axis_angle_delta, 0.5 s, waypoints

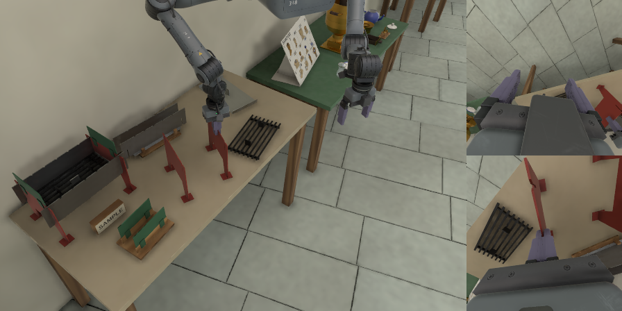R 264 -473 938, 0 0 -100, -1 -100 0, 3. L 533 -46 1071, 0 0 -100, 0 -100 0, 94. Base. Camera 1345 -858 1937, -65 27 -71, 39 92 -1

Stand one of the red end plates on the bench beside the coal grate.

right position: 0.0 0.0 0.0; gripper: 3.2
left position: 0.0 -0.1 0.0
base: 0.0 0.0 0.0
